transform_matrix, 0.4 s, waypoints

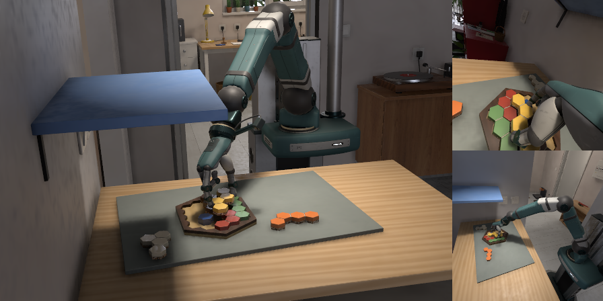R 602 -359 63, 21 16 -96, 57 -82 -1, 38, tips 15 10 124, 15 82 125, 6 45 64. Base. Camera 1664 -515 531, -94 15 -31, 17 98 -4
matrix: 0.796 0.566 0.215 0.602 0.544 -0.825 0.156 -0.359 0.266 -0.008 -0.964 0.063; gripper: 0.038; thumb: 0.015 0.010 0.124; index: 0.015 0.082 0.125; middle: 0.006 0.045 0.064
base: 0.000 0.000 0.000

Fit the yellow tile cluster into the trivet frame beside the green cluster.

matrix: 0.797 0.559 0.227 0.603 0.538 -0.829 0.151 -0.364 0.273 0.002 -0.962 0.060; gripper: 0.023; thumb: 0.016 0.035 0.121; index: 0.017 0.057 0.121; middle: 0.006 0.044 0.064
